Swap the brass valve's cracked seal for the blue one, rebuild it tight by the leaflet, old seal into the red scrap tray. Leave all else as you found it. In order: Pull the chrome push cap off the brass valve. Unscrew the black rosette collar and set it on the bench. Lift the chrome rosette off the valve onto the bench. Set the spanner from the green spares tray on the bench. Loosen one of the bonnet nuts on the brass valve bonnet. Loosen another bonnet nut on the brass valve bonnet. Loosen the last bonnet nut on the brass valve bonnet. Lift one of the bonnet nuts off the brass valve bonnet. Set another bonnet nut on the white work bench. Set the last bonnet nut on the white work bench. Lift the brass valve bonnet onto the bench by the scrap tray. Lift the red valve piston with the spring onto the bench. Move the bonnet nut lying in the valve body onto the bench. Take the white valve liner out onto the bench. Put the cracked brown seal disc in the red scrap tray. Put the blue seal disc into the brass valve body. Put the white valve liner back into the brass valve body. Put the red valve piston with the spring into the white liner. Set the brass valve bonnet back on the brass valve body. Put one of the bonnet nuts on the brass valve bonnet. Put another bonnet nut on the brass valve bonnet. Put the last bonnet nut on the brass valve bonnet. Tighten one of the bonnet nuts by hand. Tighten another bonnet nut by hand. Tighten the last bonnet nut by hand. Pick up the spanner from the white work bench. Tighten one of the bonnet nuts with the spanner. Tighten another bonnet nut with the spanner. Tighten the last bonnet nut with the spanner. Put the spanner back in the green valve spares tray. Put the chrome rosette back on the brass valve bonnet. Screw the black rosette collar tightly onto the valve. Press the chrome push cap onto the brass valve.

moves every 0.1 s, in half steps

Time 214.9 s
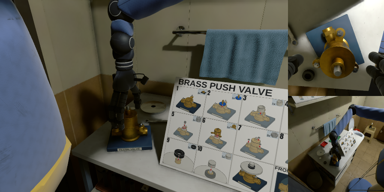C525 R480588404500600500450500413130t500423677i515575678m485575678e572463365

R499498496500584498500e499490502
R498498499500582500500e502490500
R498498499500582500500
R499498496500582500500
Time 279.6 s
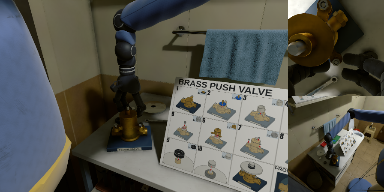C525 R480597418500600499428500570021t500478659i515521660m485521660e567472367

Rt500499499
Rt500505500i500495500m500495500
Rt500505500
Ri500494500m500495500
Rt500504500i500499499m500495500
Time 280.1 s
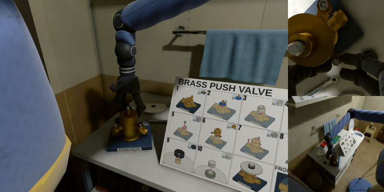C525 R480597418500600500428500570014t500481659i515518661m485517660e567472367

Rm500495500
Rt500504500m500495500
Rt500499500m500495500
Rm500495500
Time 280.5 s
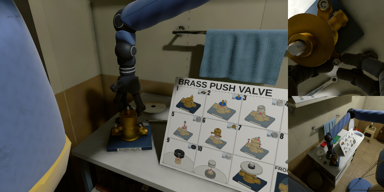C525 R480597418500600500428500569008t500484659i515519661m485511660e567472367

Rt500500499m500500499
Rt500503499i500498499m500500499
Rt500504498i500497499m500499499
Rt500502499m500500499
Rt500502499
hold
Rm500500501
hold
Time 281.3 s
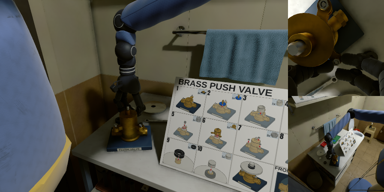C525 R480597418500600500428500570007t500485658i515518660m485510659e567472367

R498496499
R498492499
R498490499
R496492499m500499500
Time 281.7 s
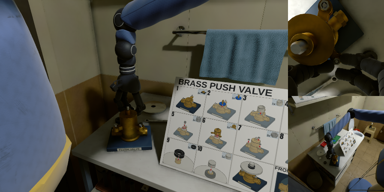C525 R480596418500600500428500569005t500485658i515516659m485509659e567471367

R496494499t500502499
R496492499i500499500
R498492499t500503498i500498499m500499499
Rm500499499
hold
Rt500504498i500498500m500498500
hold
Rm500498500
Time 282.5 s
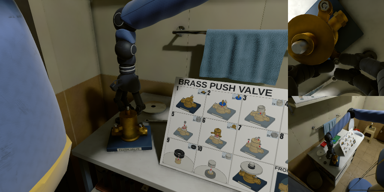C525 R480596418500600500428500569002t500486659i515514659m485507659e567471367

Rt500505497i500497499m500498500
hold
R496496501
R496498501500490500500t500506497i500496499m500499500
R496496501500478500500
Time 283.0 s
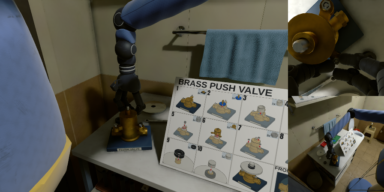C525 R480596418500600500424500566000t500487659i515514660m485505659e567471367

R496496501500468500500
R496498501500462500500i500496498m500499499e492484508
R494498501500458500500
R494498499500458500500
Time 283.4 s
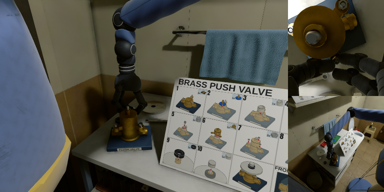C525 R480596418500600500409500541000t500487660i515514660m485504658e566468368

R496498499500458500500
R494498499500458500500
R494498499500458500500
R494498499500458500500
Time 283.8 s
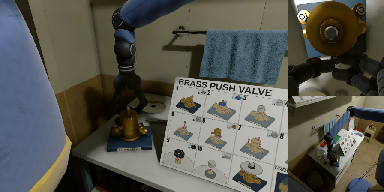C525 R479596419500600500401500511000t500487660i515514660m485504658e565465369

R494498499500458500500e490484509
R495498497500460498500i500495498
R495498497500466500500
R495496497500472500500
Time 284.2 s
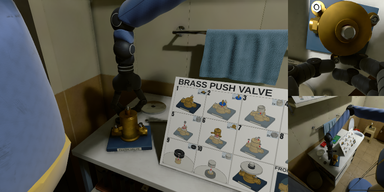C525 R479596419500600500401500483000t500487660i515515660m485504658e563462371

R497496497500484500500
R497494497
hold
R497492497
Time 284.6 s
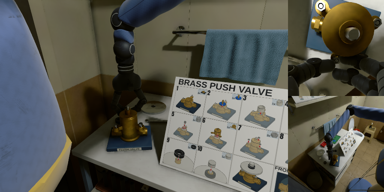C525 R479596419500600500402500478000t500487660i515515661m485504658e563461371

hold
hold
hold
hold
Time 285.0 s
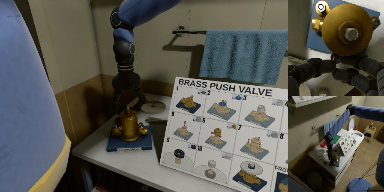C525 R479595419500600500402500478000t500488659i515515661m485504658e563461371

R498490499i500494496
R498484499
R498478499
R498476499i500499500m500499500
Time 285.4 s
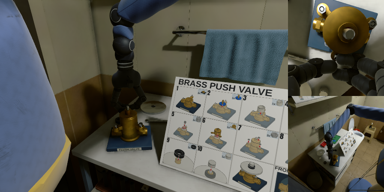C525 R479592418500600500402500479000t500491658i515509657m485504658e564459371

hold
R498494500t500502498
Rt500502499i500500501
hold
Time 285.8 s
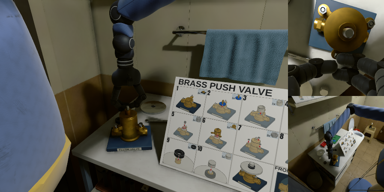C525 R479591419500600500402500479000t500491657i515510659m485504658e564458371

Rt500502499
Rt500500501i500501501m500501501
hold
Rt500499500i500502501m500502501
Rt500495500i500505501m500507501
Rt500489501i500509500m500513501
Rt500488501i500509501m500514501
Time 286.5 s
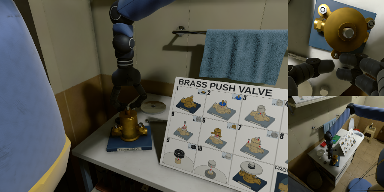C525 R479591419500600500402500479009t500483659i515516660m485514660e564458371

Ri500506500
hold
hold
hold
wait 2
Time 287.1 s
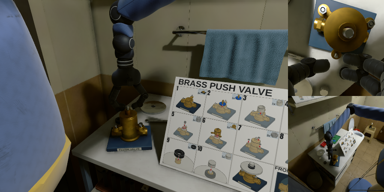C525 R479591419500600500402500479021t500478659i515521660m485521660e564458371

R498498499500514500500
R500498498500528500500
R502498500500542500500
R502498500500552498500
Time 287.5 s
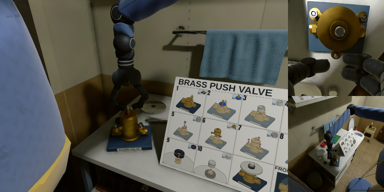C525 R479590419500600500400500503021t500478659i515521660m485521660e565461370

R501498498500556498500e505520495
R500498498502558500500
R501498498502562500500
R501500496500564498500e508522492
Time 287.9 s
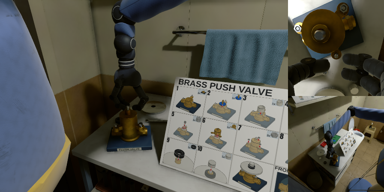C525 R480591418500600500412500548021t500478659i515521660m485521660e567465368

R499498496500556498500
R500498498500544500500
R498498499500526500500
hold
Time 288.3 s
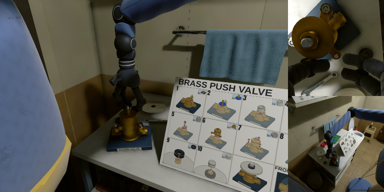C525 R480591418500600500428500570021t500478659i515521660m485521660e568468367

hold
R498498499500500500500
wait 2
R498490499500486500500
R498480499500470500500
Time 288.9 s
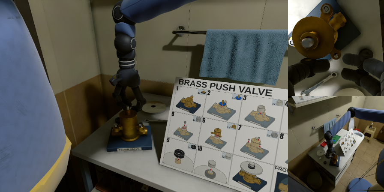C525 R480590418500600500426500567021t500478659i515521660m485521660e568468367

R498472499500456500500e501466504
R498466499500446500500
R498462500500438500500
R498460499500434500500
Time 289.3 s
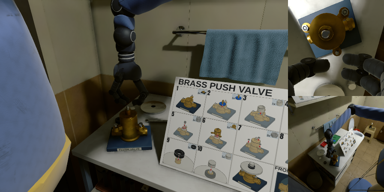C525 R480584418500600500406500533021t500478659i515521660m485521660e568460368

R498458499500430500500
R498456500500426500500e497450505
R505462505500422500500
R515472511500420500500
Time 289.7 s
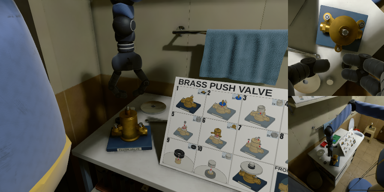C525 R481575418500600501403500477021t500478659i515521660m485521660e568449368

R527484516498418500500e501460498
R534494521500418500500
R530496520500432500500
R522498513500452500500
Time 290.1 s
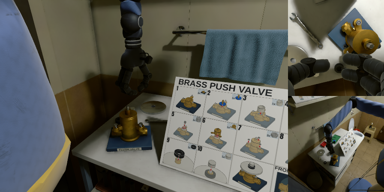C525 R488574422500600500431500427021t500478659i515521660m485521660e569442367

R510496508500476500500
hold
hold
R498498499502500500500
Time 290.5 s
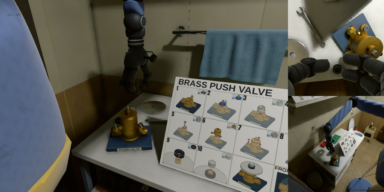C525 R489573424500600500440500420021t500478659i515521660m485521660e569441367

R498498499
hold
R495498495500496498500
R475498473500476498500
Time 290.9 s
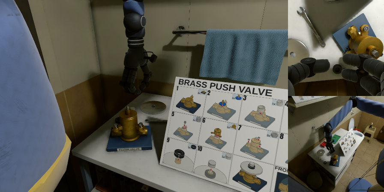C525 R489574423500600500441500419021t500478659i515521660m485521660e569441367

R455498449500454500500
R440496430500438500500e482484511
R433500420500428500500e469482518
R436514425498426500500
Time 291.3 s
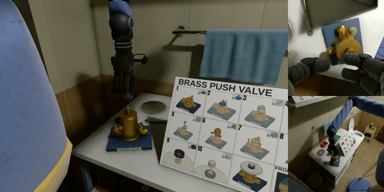C525 R478574410500600501481501402021t500478659i515521660m485521660e564437370

R450532438498430500500
R464544455498442500500
R476544469498454500500
R482542476500460500500e486524510
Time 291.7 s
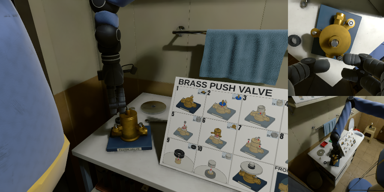C525 R469583399501600500526500404021t500478659i515521660m485521660e558441374

R482538478500466502500e486520510
R485530479500472500500
R486518487500480500500
R494514491500490500500
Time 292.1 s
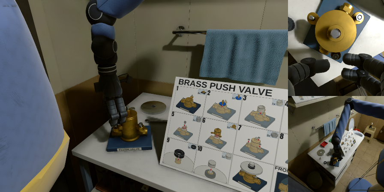C525 R466590395501600500547500412021t500478659i515521660m485521660e554444377

hold
R498498499
R498496499500500500500
R498498499
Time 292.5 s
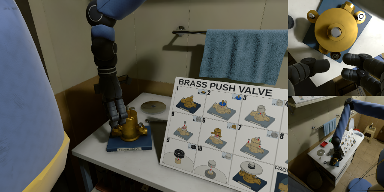C525 R466590395500600500548500412021t500478659i515521660m485521660e554444377

R496508501500502500500
R494516501500504500500
R494518501
R496516501
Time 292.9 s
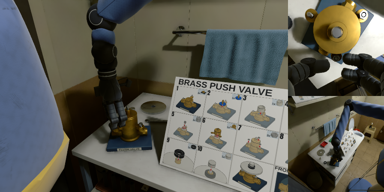C525 R466593395500600500546500411021t500478659i515521660m485521660e554447377

R498516500
R498514499
hold
hold
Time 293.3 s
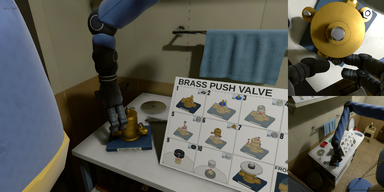C525 R466597396500600500546500411021t500478659i515521660m485521660e554450377

R498498499t500506500i500496501m500495500
Rt500507500i500495501
Ri500495500m500495500
Rt500504500i500494500m500495500
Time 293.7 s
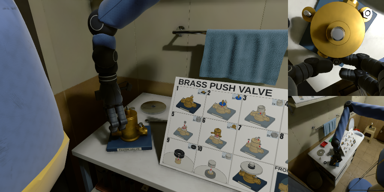C525 R466597396500600500546500411010t500484659i515516661m485516660e554450377

Rt500503500i500494500m500495500
Rt500498500i500494500m500495500
Rt500497499i500500499m500495500
Rm500495500
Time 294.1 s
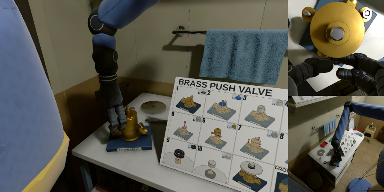C525 R466596395500600500546500411006t500483659i515513661m485511660e554450377

Rt500503499i500497498m500499499
Rt500506498i500495498m500500498
Rt500506498i500494498m500500498
Ri500495498
Rt500501500i500496499m500501501
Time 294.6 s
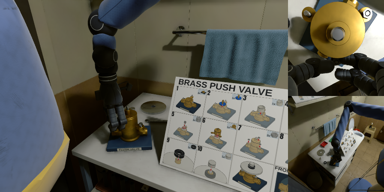C525 R466596396500600500546500411003t500485658i515513661m485509659e554450377

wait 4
R498496499
R498492499
R498492499
R496492499
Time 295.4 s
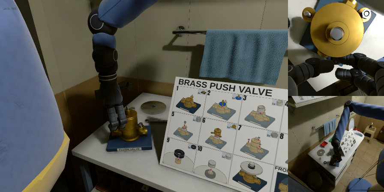C525 R466596395500600500546500411003t500485659i515512661m485509660e554449377

R496490501t500502498i500497498
Rt500503498i500496497m500500499
R498492499m500499499
Ri500494495
hold
Rt500503498
Rt500504499i500493495m500498500
R498494499
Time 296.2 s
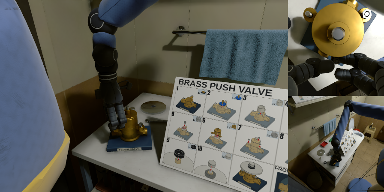C525 R466595396500600500546500411002t500486659i515513663m485508659e554449377

R498496499500498500500i500492495
R499496496500486500500t500504498
R499496496500474498500
R499498496500468498500e489484505
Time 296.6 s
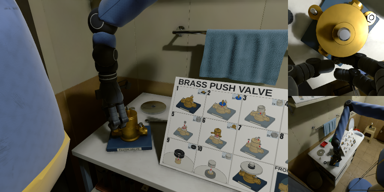C525 R466595396500600500558500418001t500486659i515513663m485507659e554448377

R499496496500470500500
R499494496500482500500t500503499
R498492499t500504498i500493495
R498492499500498498500
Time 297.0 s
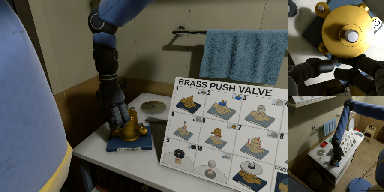C525 R466596395500600500567500426001t500486659i515512662m485507659e553446377

R498490499t500505498i500492495m500499500
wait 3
R498494499t500505497i500491493m500499500
R498498499
R498502499
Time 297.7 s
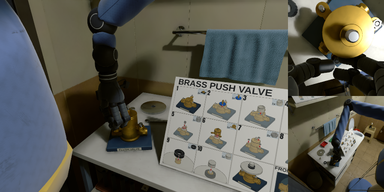C525 R466595395500600500567500426000t500486660i515512663m485506659e552446378

R497504497t500504498i500493495
Rt500501500i500497499
Rt500499500i500501501m500501500
R498502499t500497500i500503501m500503500
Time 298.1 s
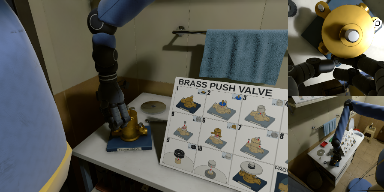C525 R466596395500600500567500426001t500485660i515513662m485506659e552446378

Rt500496500i500504501m500504500
Rt500495500i500505500m500505500
Rt500492500i500508499m500511501
Rt500496499i500505498m500510501
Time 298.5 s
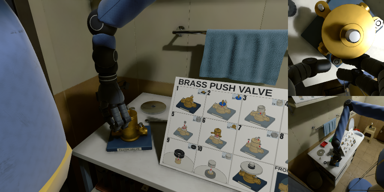C525 R466596395500600500567500426016t500478660i515520662m485514659e552447378

Rt500499499i500502498
hold
R498498499500502500500
R498498499500512500500
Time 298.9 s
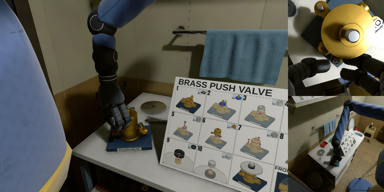C525 R466596395500600500566500425018t500479659i515520660m485519660e552447378

R496498501500526500500
R496498501500544500500
R496498501502560500500
R497500503501566498500e511524495
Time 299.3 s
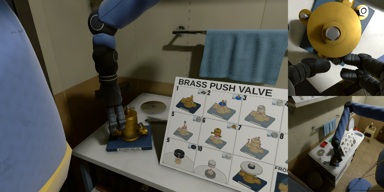C525 R466596396500600500534500406018t500479659i515520660m485519660e555451377

R497500503500566498500
R497500503500566500500
R497498503500564500500e511522493
R498498500500552498500
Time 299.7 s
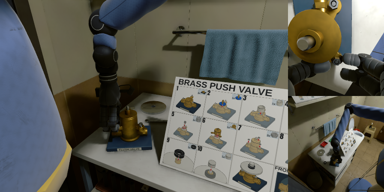C525 R466597397500600500486500401018t500479659i515520660m485519660e557455375

R498498500500534498500t500506500i500495500m500496501
R498498500500516500500
Rt500506500i500495500m500495500
R498498499t500504500i500495500m500495500
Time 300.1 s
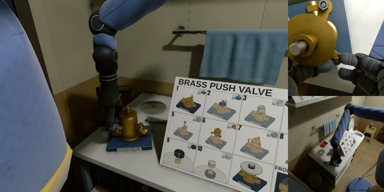C525 R466597397500600500475500403008t500485659i515515660m485514660e557457375

Rt500503500i500495500m500495500
Rt500498500i500500499m500495500
Rm500495500
R498498499t500501498i500497498m500499499
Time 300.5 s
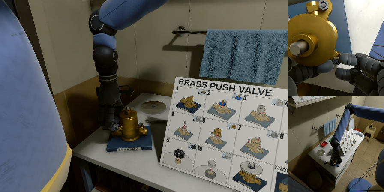C525 R466597397500600500475500403006t500484659i515515660m485509660e557457375

Rt500504498i500495498m500500498
Rt500505498i500495498m500500498
Rm500499499
hold
Ri500495499
hold
Ri500495498
R498494499
R498492499
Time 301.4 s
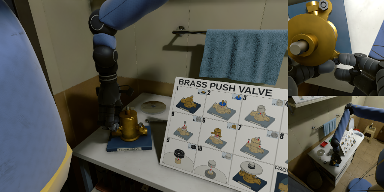C525 R466596397500600500475500403002t500486658i515513660m485508658e557457375

R498492499
R498492499t500504498i500495498m500499500
R498490499
R498488500
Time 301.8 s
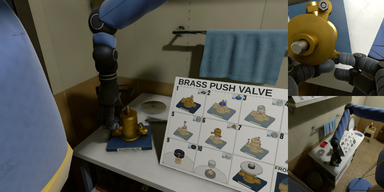C525 R466596397500600499475499403001t500486659i515513661m485507658e557457375

Rt500505497i500494497m500499500
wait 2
R498494499
R498498499
R498498499502490500500t500505496i500493496m500499500
R497496497502478500500
